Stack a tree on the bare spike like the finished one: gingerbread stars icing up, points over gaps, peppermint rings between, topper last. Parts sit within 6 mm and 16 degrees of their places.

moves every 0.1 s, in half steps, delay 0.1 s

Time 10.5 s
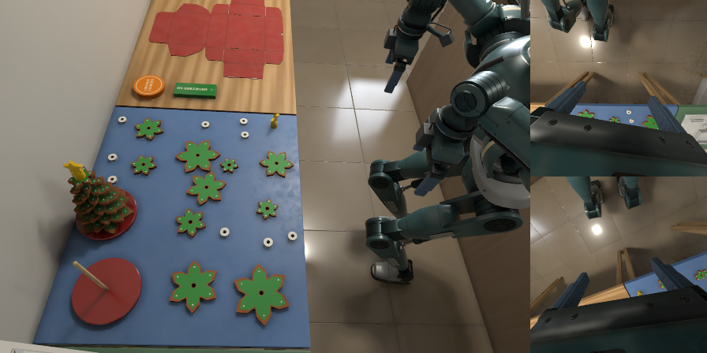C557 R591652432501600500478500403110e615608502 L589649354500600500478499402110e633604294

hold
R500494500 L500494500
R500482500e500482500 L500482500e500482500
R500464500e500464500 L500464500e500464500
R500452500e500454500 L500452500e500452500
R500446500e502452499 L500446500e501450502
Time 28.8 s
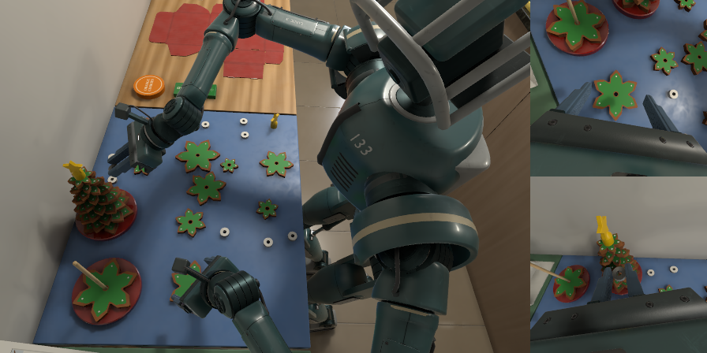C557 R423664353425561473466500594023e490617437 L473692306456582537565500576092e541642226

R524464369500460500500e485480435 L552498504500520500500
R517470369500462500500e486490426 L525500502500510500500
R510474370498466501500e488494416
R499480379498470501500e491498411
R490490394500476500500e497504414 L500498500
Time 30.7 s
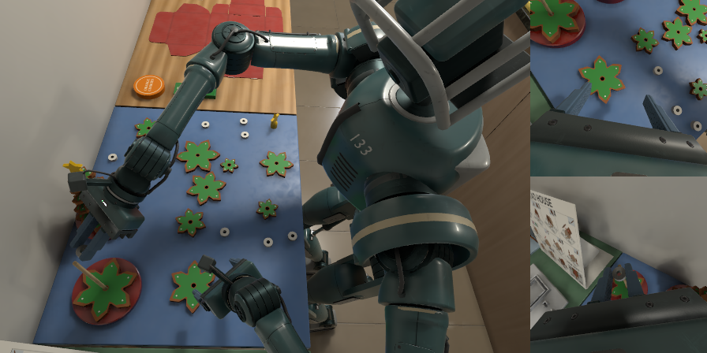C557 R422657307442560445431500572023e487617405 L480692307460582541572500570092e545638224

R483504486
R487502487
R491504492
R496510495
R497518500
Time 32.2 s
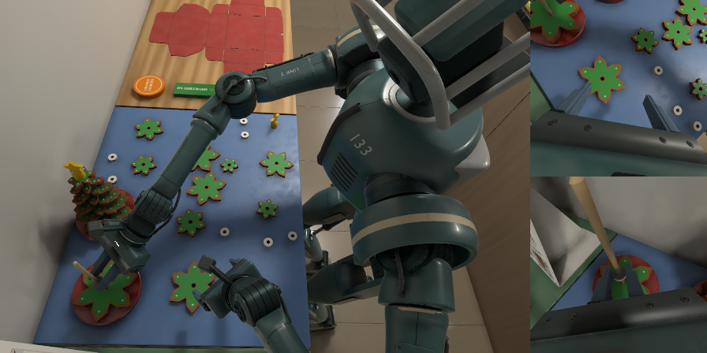C557 R418695303442560444431500572023e490640394 L480692306460582541572500570092e545638224

R500526500502498499500
R501516502
R500508500
hold
hold
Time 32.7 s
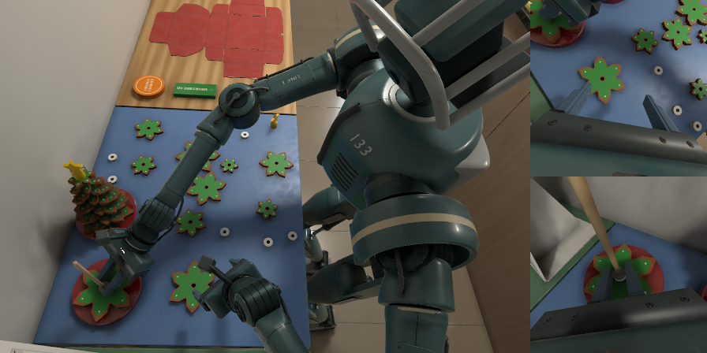C557 R418703303443560444430500572023e492644391 L480692307460582541572500570092e545638224

R500500500500500500513
hold
hold
hold
R501498502
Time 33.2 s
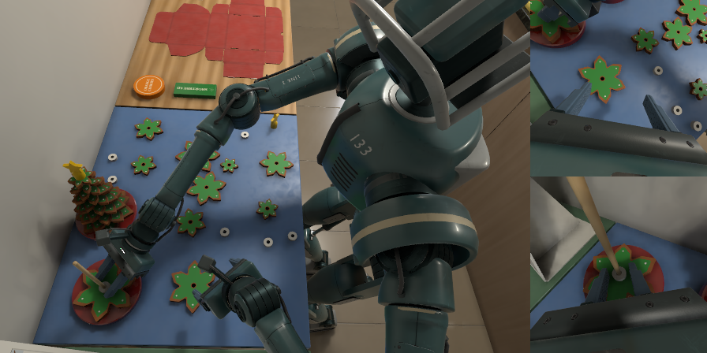C557 R418703303443560444430500572036e492644391 L480692306460582541572500570092e545638224

R509490508
R515476519
R523454538502500499500
R532438554503500497500
R531426573505500496500
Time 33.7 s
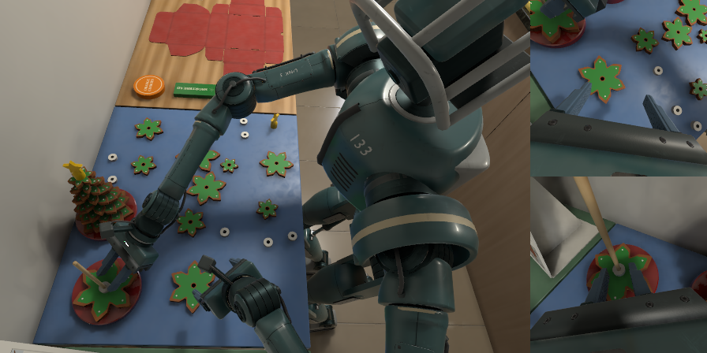C557 R421698307443561445430500572036e489641399 L480692306460582541572500570092e545638224

R530422584505500493497e489426600 L500500503
R524418592508500491497 L497502518500502500500
R521422594510500490500 L492502538500506500500
R515424597510500490500 L485504567500512500500
R510424600510500490500 L480506595500518500500
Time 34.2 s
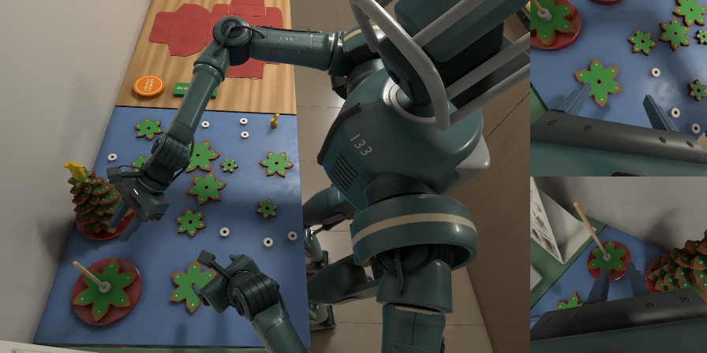C557 R429677329446566448431500572033e487623425 L479693310461582542573500568092e542642225

R506426601510500490500 L475508614500524500500
R503426601508500488500 L474510625500528500500
R502428602508500488500 L474508628500530500500
R499428605510500490500e539462563 L475508630500532500500
R497430606510500490500 L475508630500534500500
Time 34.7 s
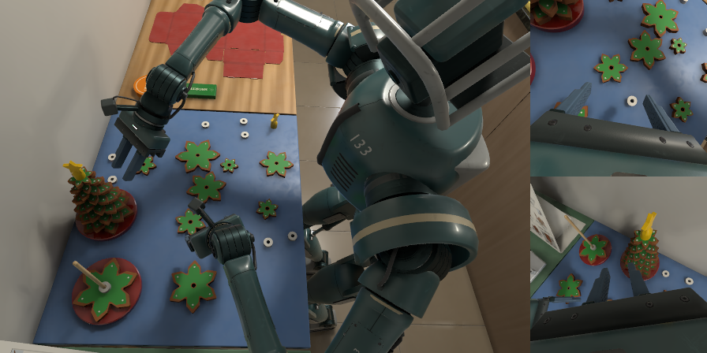C557 R431656358453576455431500572033e497608449 L472695343473582550588500548092e513662250

R496430605508500491500 L475510630500534500500
R495438598506500492500 L476510628501532502500
R495446585505500493500 L477508626501530502500
R495460563505500496500 L477508617501526502500
R496472542503500497500 L477508604500520500500
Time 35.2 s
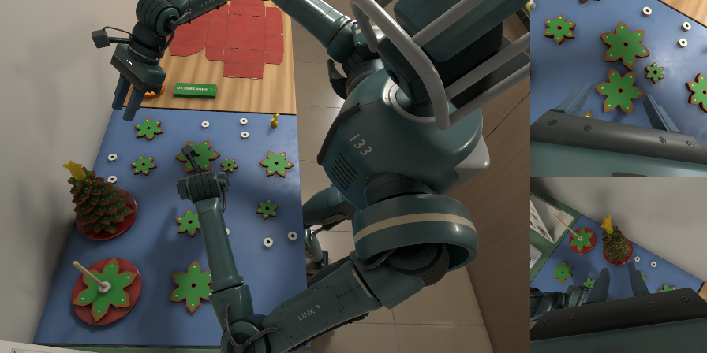C557 R430641381458581459431500572033e504604458 L466698374487582556598500522092e499665275

R498486523 L483506576500514500500
L488504551501508502500
L493502524
hold
hold
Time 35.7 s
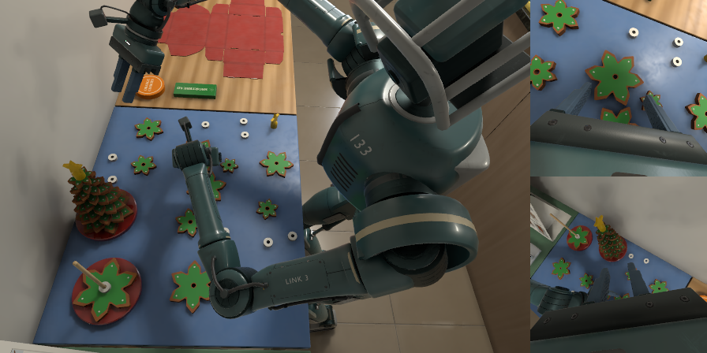C557 R429637387458582460431500572033e506604460 L462699392494582557599500510092e494664293

hold
hold
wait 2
L494508505
L489518512500498500500
L489532515
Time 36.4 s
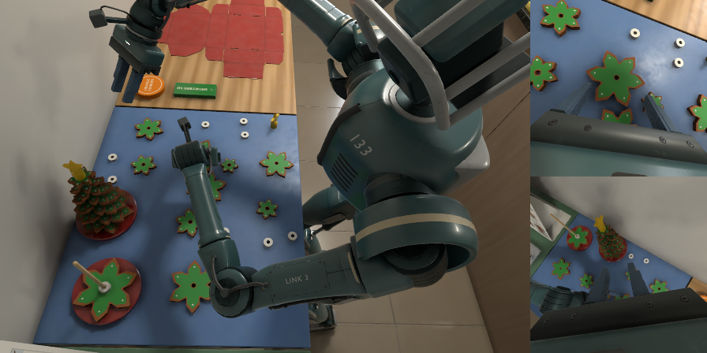C557 R429637387458582460431500572033e506604460 L460701393493582557599500511092e494664294

L490542510500498500500
L494536505
L497524503
L498514501
L500508500500500500473
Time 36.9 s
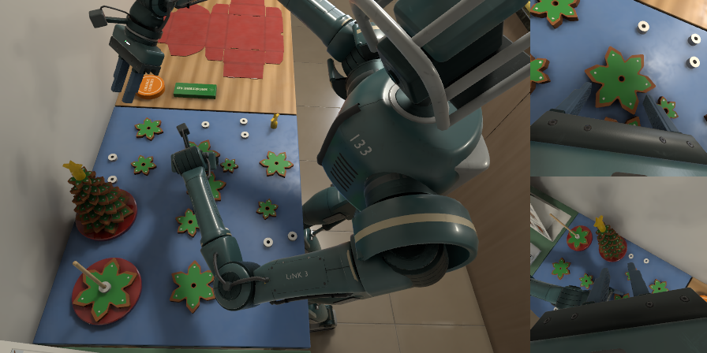C557 R429637387458582460431500572033e506604460 L459708395493582557599500512092e495666297

L500504500
L500502500
hold
hold
hold
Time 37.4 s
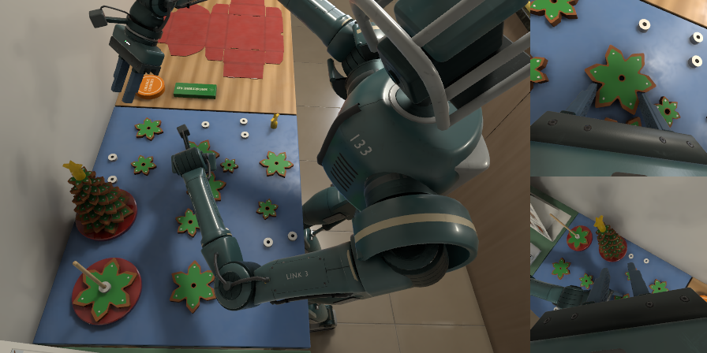C557 R429637387458582460431500572033e506604460 L459709395493582557599500512074e496667297

hold
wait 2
L500486500500500500490
L499466496500498500500
L495438488500490500500
L492420475500482500500
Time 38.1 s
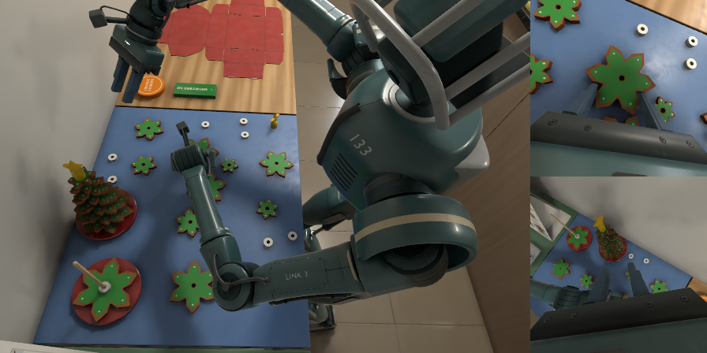C557 R429637387458582460431500572033e506604460 L459704394492582556599500514073e495666296

L488406458500468500500
L484402440500454500500
L480406423502444499500
L477416413502438499500
L474424402499432498500
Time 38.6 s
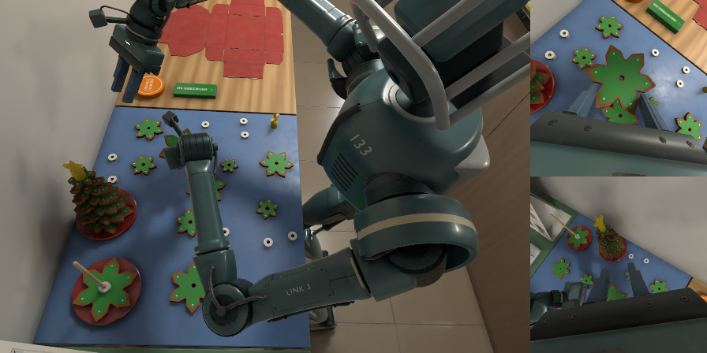C557 R429637387458582460431500572033e506604460 L455678377469582548584500554072e492656282

L471432399499430498500
L469442396500428500500
L466450393500428500500
L466456390499428498500
L464460387499428498500
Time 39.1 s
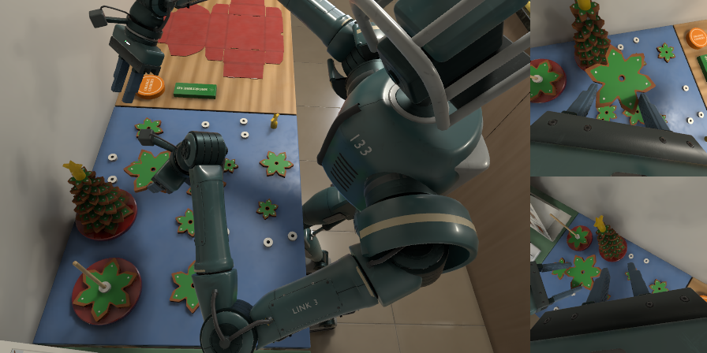C557 R429637387458582460431500572033e506604460 L447663349446582520534499594072e492649272

L461466387497430500500e500454466
L453472383497430500500e500426459
L447478383499434498500e504420455
L444486388500438500500e507452468
L441494401500448500500e504478486
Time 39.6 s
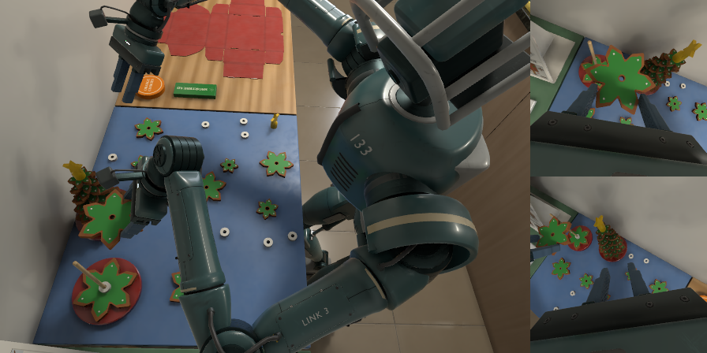C557 R429637387458582460431500572033e506604460 L437656322444582488479500598072e493637264

L443502422497460500500
L456506450498474501500
R500500500 L471506475498486501500
L484506487500494500500
L489502493500496500500
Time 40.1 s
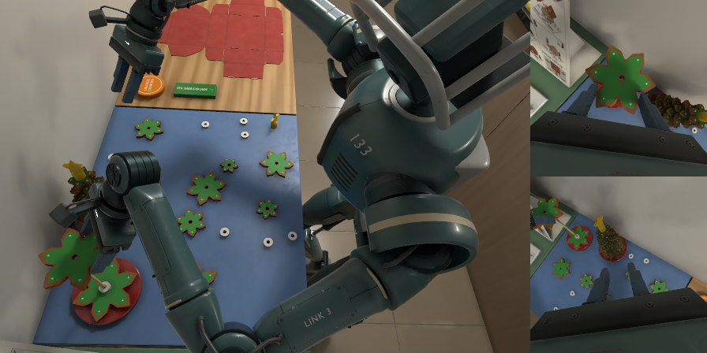C557 R429637387458582460431500572033e506603460 L425656306450582473452500588072e493634263

hold
hold
L500500500
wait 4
L498504501
L496508501
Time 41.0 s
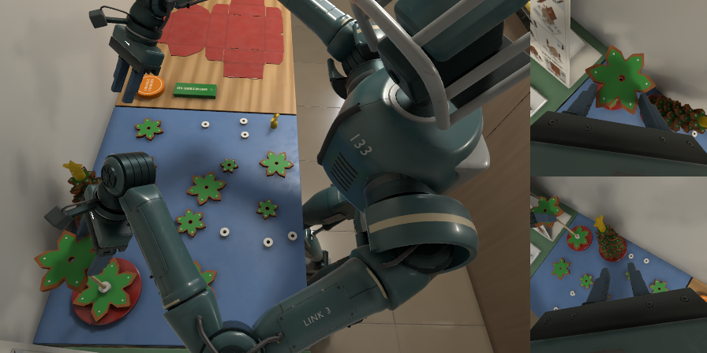C557 R429637387458582460431500572033e506603460 L425657306450582472452500588072e493634263

L497514500
L500520500
L500528500
L500536500
L500558500
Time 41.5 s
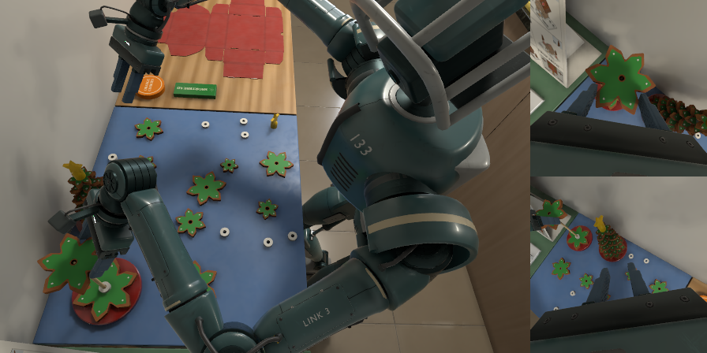C557 R429637387458582460431500572033e506603460 L424662306450582472452500588072e494637263

L501580502
L501596502
L501602502
L501604502
L501598502
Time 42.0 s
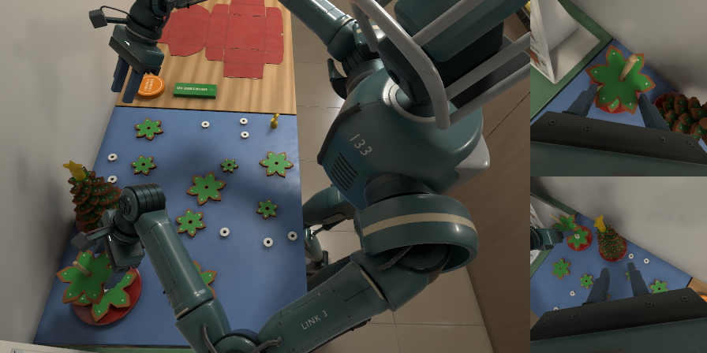C557 R429637387458582460431500572033e506603460 L424685306450582472451500587072e497648263

L501572502
L501544502
L501524502
L501514502
L501508502
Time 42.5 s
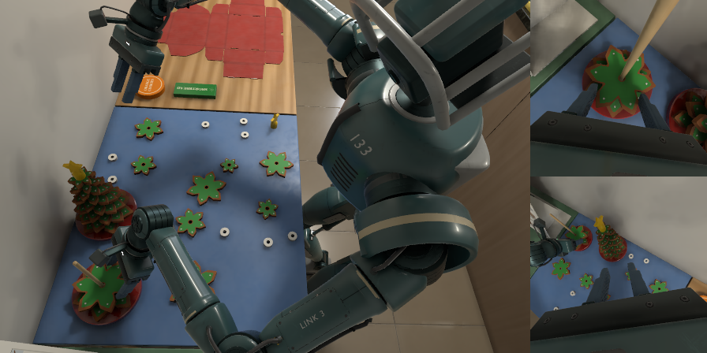C557 R429637387458582460431500572033e506603460 L424700306450582472451500587072e498653264

hold
hold
R493514498500498500500 L501502502502500499516
R486532496498498501500
R475560495495494504500
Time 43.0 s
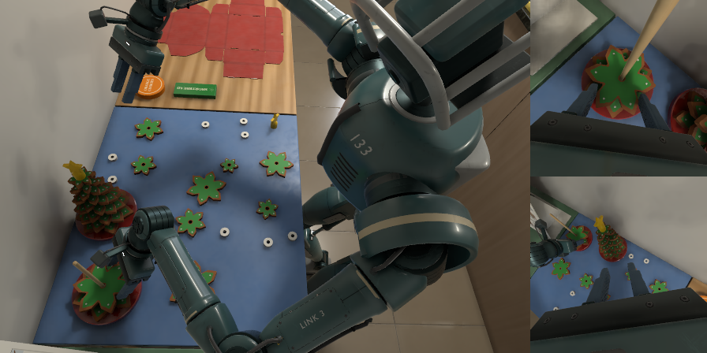C557 R429638387459582460430500572033e505604460 L424700306450582472451500587076e498653264

R468580493494490508500
R461598491490488510500
R457606489487486513500e486562496 L502498499
R455612490486484511500e483576488 L513490503
R455612490486484511500e482584481 L526480507500502500500
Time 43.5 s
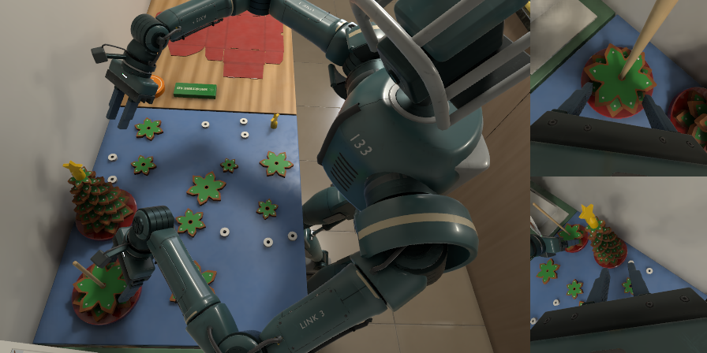C557 R419662384457574449423500564033e500621459 L425700306450582472451500587088e498653263

R457612492486486511500 L553474511500506500500
R458610490486486511500 L579474510500512500497
R461602491488488510500 L602482504500522500500e538490443
R464590491489490509500 L615494498500530500500e550490432
R474566493492494506500 L620504494500536500500e561494429
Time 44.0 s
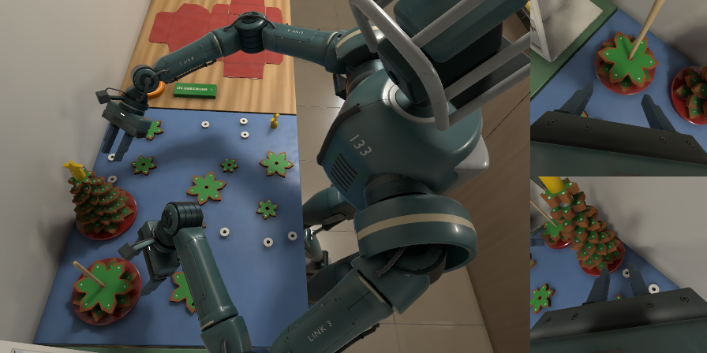C557 R408688382458564436416500554033e497640451 L440695309447582477460500592085e503652255

R483546496494496502500 L620512492500538500500e566492430
R492520499 L610514489500534500500
R497506500500500500500 L598516489500528497500
L573514491500520497500
L547510495500512500500
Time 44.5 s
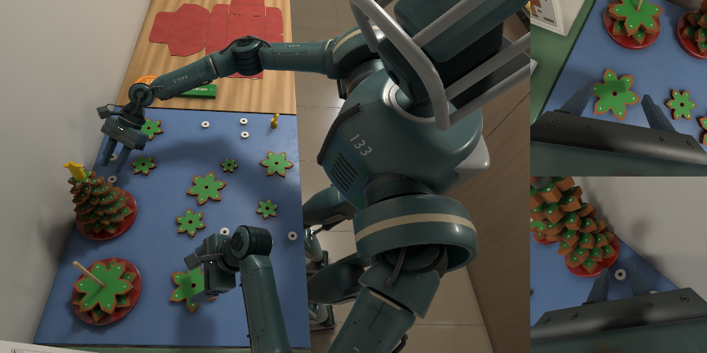C557 R404698381459560431414500551033e496649443 L470697307443582494489500599085e520650238

L524506498
hold
hold
L500500500
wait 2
R497516490
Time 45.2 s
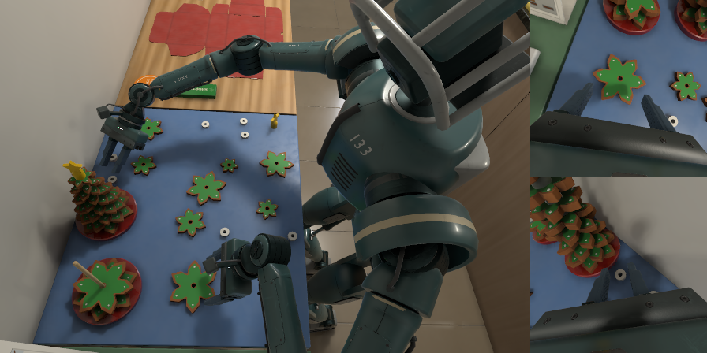C557 R404698381459560432414500552033e496649443 L476699306443582497494500600085e524649235

R495532481
R495540481
R496534493
R499526498
R499516498500500500483
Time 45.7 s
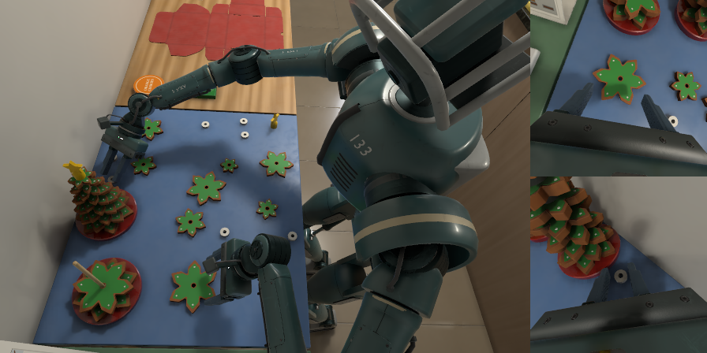C557 R403706378459560431414500551033e495654437 L476699306443582497494500600085e524649235

R499508498
R502504499
hold
hold
R500504500500500500492
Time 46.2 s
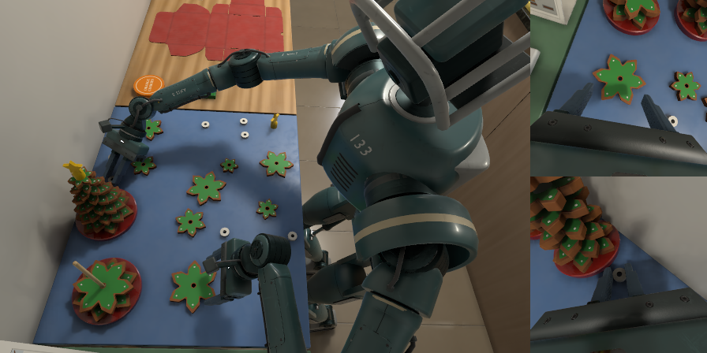C557 R403707378459560431414500551023e495654436 L476699306443582497494500600085e524649235

hold
hold
R500486500
R503466500
R509436495
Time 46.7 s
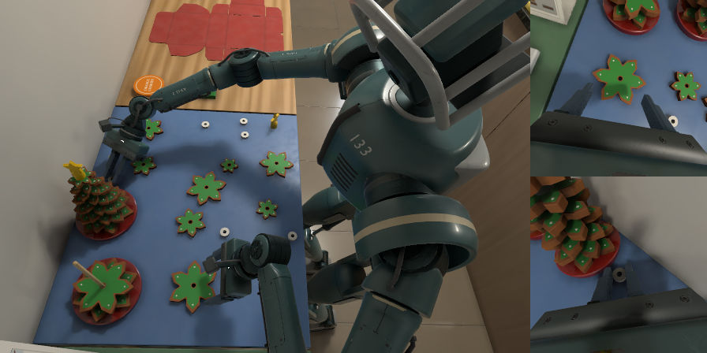C557 R403704378459560431414500552023e495653438 L476699306443582497494500600085e524649235

R521416491500502500500
R536400481500504500500
R550398472498506501500
R563404461498508501500
R571412451499508498500
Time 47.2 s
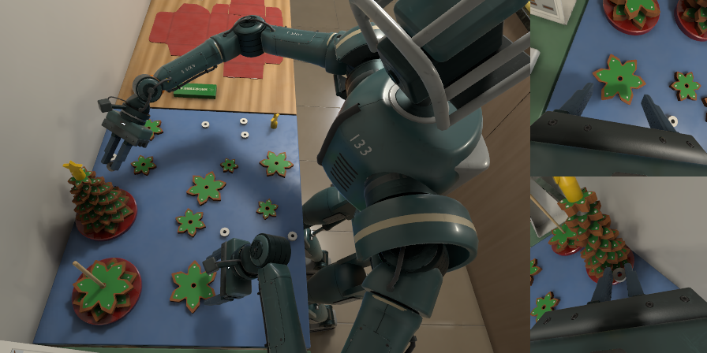C557 R412683373456560433416499555023e497640451 L476699306443582497494500600085e524649235

R574420439499508498500
R572430430499508498500
R568436416499508498500
R559444408499510498500
R542452397499510498500
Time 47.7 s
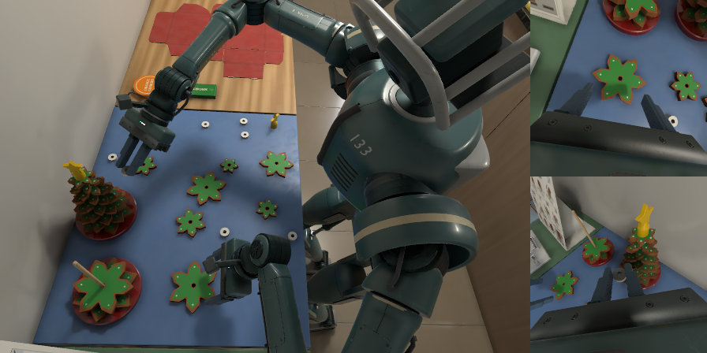C557 R431664355451560437421500561023e497618454 L476699306443582497494500600085e524649235

R526458390499510498500e465476420
R504468385500510500500e464482403
R486474382498510501500e467488387
R465486386498508501500e472500378
R451494393498508501500e481508376
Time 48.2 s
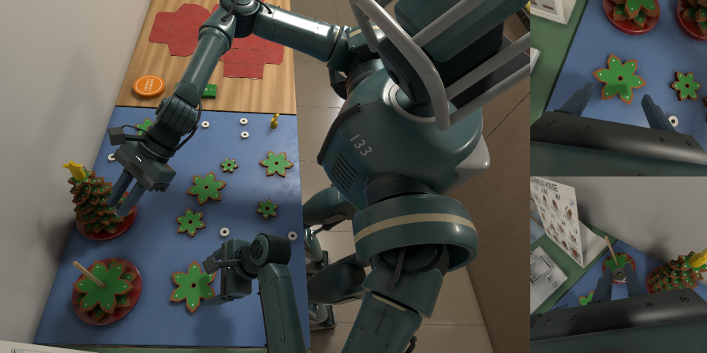C557 R432655323445560442427500568023e488612425 L476699306443582497494500600085e524649235

R441504406500508500500
R442508423500506500500
R455510449
R471508472498502501500
R481506487
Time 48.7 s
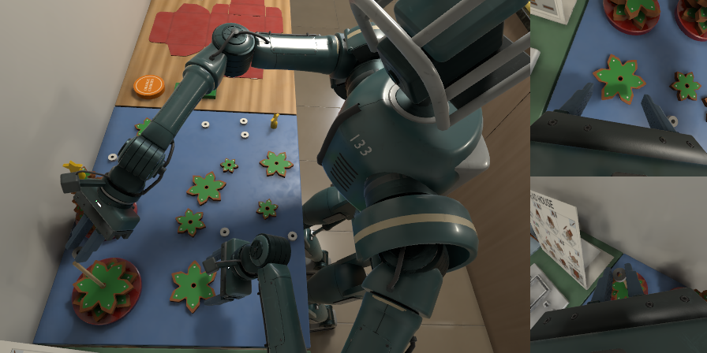C557 R421656306443561444430500571023e487616403 L476699306443582497494500600085e524649235

R488504492
hold
hold
hold
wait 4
R497504497 L493508501
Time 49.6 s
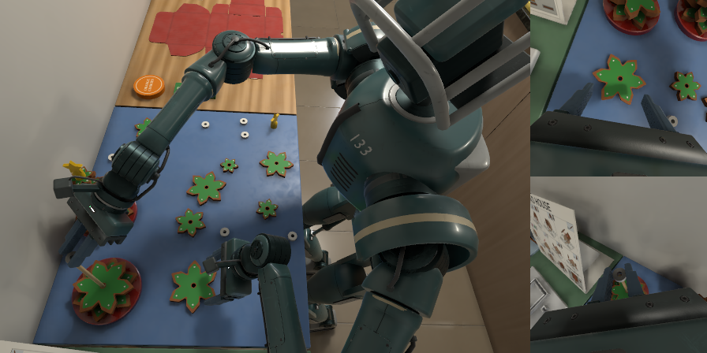C557 R419657304443560444430500572023e487618400 L476699306443582497494500600085e524649235

R495508494 L486518501500498500500
R496514493 L483534501
R499520498500502500500 L486544501500496500500
R500528500 L493538501
R500534500 L498524501
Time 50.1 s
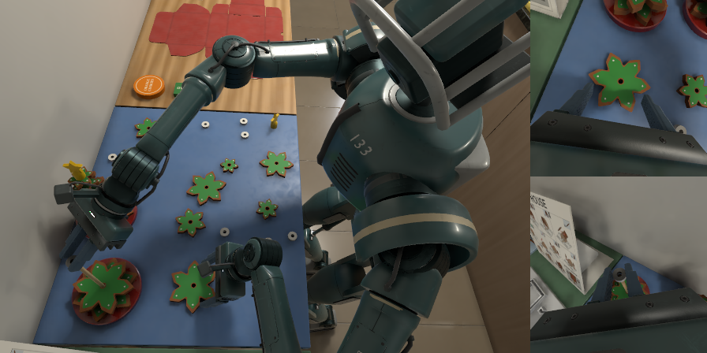C557 R418661303442560445431500572023e487620398 L473707306443582495492500600085e523653237

R502554499 L500514500
R502576499 L500510500
R500594500
R498598501 L500502500500500500474
R501600502
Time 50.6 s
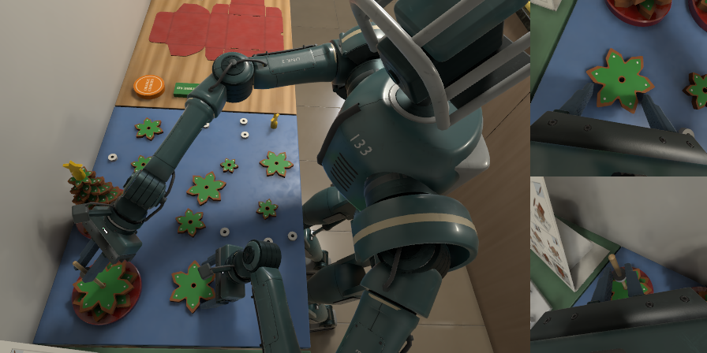C557 R418679303443560445431500572023e488628397 L473709306443582495492500600085e523654238

R500592500
R500570500
R500542500
R500522500 L500500500
R500514500
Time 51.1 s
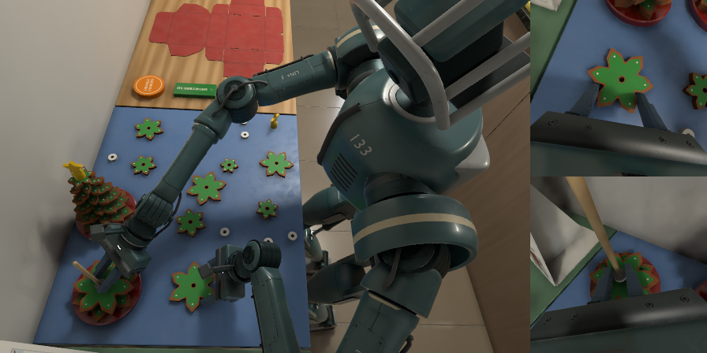C557 R418697303442560444431501572023e490641393 L473709306443582495492500600067e523654238

hold
L500500500502500499490
hold
hold
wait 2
R500502500500498500513
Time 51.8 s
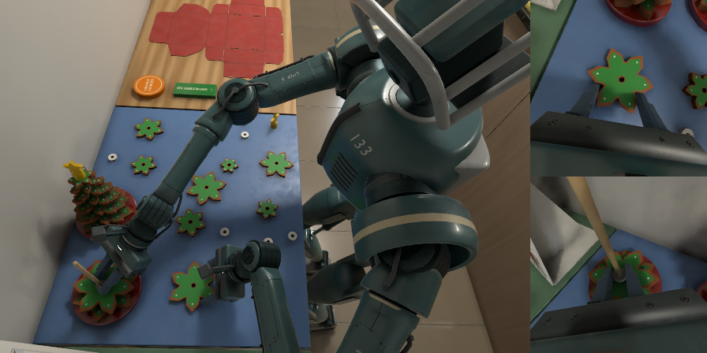C557 R418698303442560444431500572023e491642392 L473709306443582496492500600067e524654237

hold
hold
hold
hold
hold
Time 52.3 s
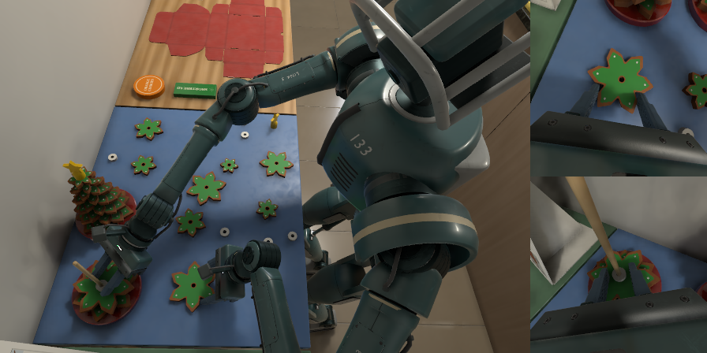C557 R418698303443560444430500572036e491642392 L473709306443582496492500600067e524654237

R504494505
R511482514e486478524
R520468530502502499500
R528452550503504497503
R532440570503508497513 L500490500
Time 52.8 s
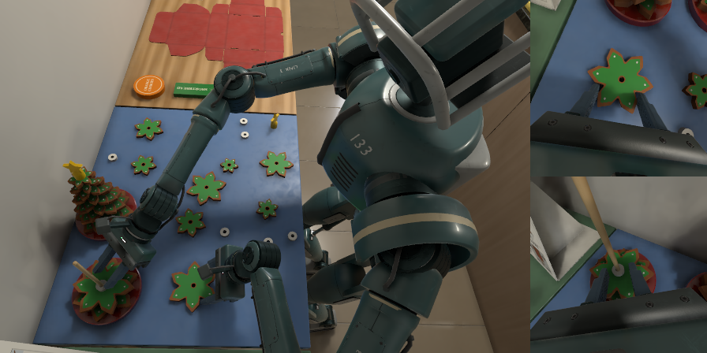C557 R422692309442561446431500573039e487636402 L473709306443582496492500600067e524654237

R530434587503512495500 L499472498
R526434598505514493517e497440596 L496444498
R523436606506514492500 L494420499498502501500
R516442611505516491519 L489398499e482454494
R512446612507518489500 L480384498499504498500e478446495
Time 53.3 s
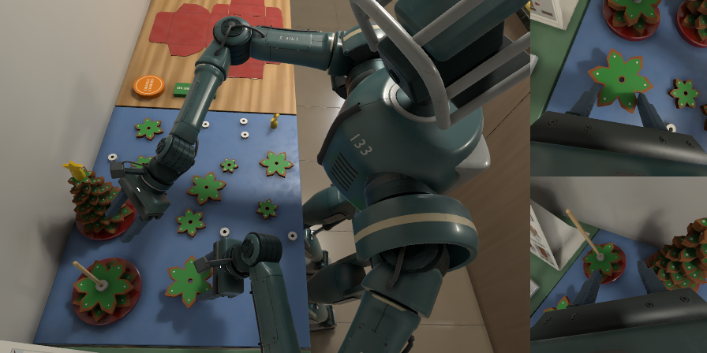C557 R429675335439566455441500581073e487622428 L472693306443582496493500600067e522647236

R509448615507520489508 L468378496499504498500e476442499
R507450616507520489500 L456380494500504500500
R503450620505520488500 L440390493498504501500
R500454619505520488500e540462571 L421404492498506501500
R500456619505520488500 L401426491500506500500
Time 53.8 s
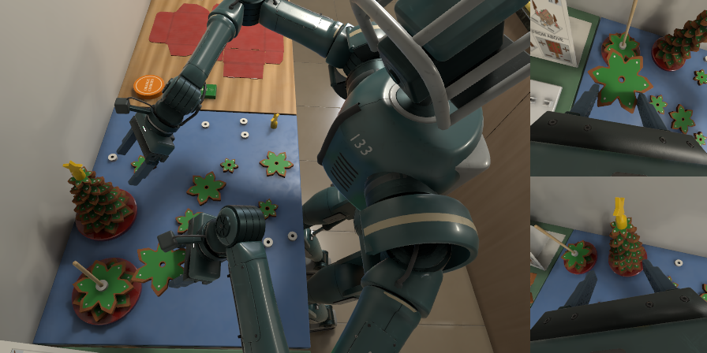C557 R430663363439573469455500589081e494614445 L461665305443582498497500600067e517636236

R498458621505520488500 L386452491500504500500
R497458622505518488500 L381476492500504503500
R497460622505516491500 L386496493500504503500
R496462615504514492500e546486550 L408506496
R496466602502512493500 L441508497
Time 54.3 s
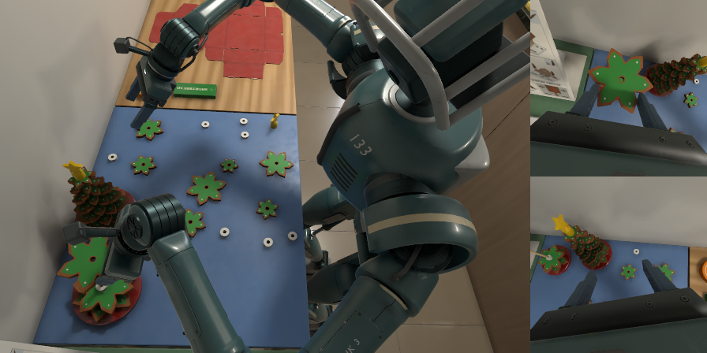C557 R430652394442579481469500595081e506608462 L432656302444583501501500600067e507633244

R495472582502510493500 L467504498
R498480561502508496500 L482504500498502501500
R499488537 L489502499
R500496516
hold
